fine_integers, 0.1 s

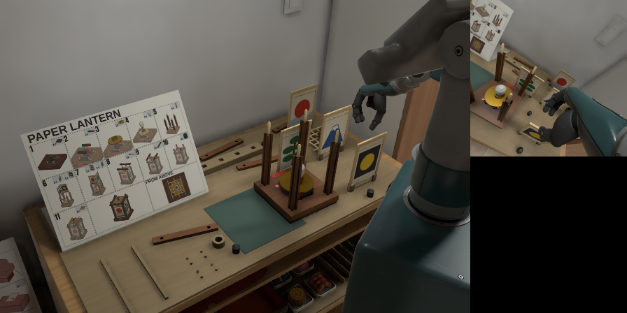R 300 -593 243, 5 9 -100, 91 -42 1, 28, tips 15 24 125, 24 66 125, 6 68 125, -10 40 66, -21 39 59. Base. Camera 28 486 881, 43 -69 -58, -85 -53 0
30020,-59334,24257,-26049,-16647,-1305,2824,1508,2380,12459,2389,6644,12538,633,6766,12525,-961,3982,6610,-2109,3928,5938,0,0,0

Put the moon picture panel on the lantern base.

29217,-60725,23461,-26225,-16775,-782,1940,1531,2927,12358,2339,6449,12489,633,6555,12474,-961,4082,6560,-2087,3919,5936,0,0,0
